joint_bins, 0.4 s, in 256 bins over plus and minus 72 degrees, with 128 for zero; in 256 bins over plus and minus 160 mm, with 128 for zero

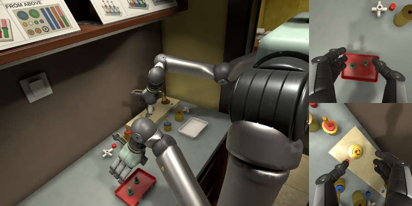R joints 55 3 -40 66 -83 -66 152, 674 -5 102, 40 5 -91, 78 -55 31, 61, tips 0 -39 145, 23 44 147, 0 40 147, -23 44 147. L joints -6 22 -11 131 37 -100 78, 467 303 91, 42 11 -90, 10 -99 -8, 62, tips 0 38 145, 23 -44 147, 0 -41 147, -23 -44 147. Torso joints 809. Base. Camera 13 564 664, 62 -60 -51, -73 -68 -9

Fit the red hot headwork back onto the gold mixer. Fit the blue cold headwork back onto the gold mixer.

147 137 94 130 127 159 135 125 128 128 128 128 125 128 128 127 128 128 125 128 138 128 124 123 123 122 126 125 128 128 128 128 131 128 128 130 128 128 131 128 128 128 128 128
